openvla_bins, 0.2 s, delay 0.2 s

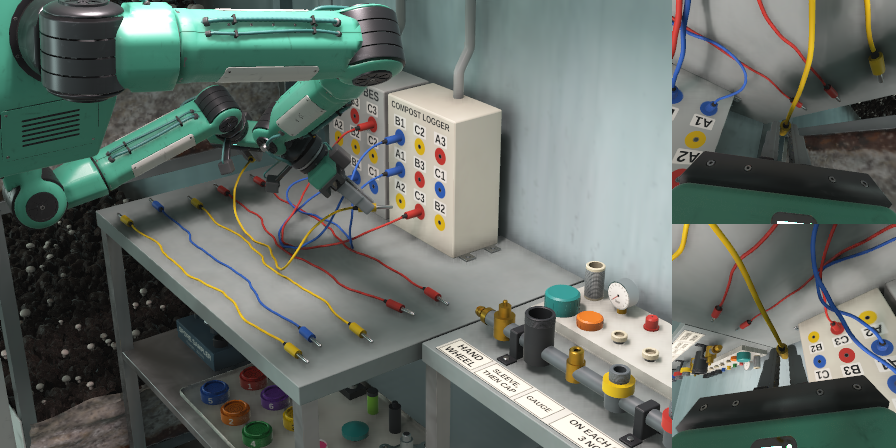R 53 -36 1983, 73 62 30, -3 -41 91, 13. L -171 -143 2295, 25 35 90, -95 -11 30, 13. Base. Camera 1800, -3 -91 -42

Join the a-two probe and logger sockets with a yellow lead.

130 112 147 128 106 116 0 143 123 124 128 149 138 1 128 128 128
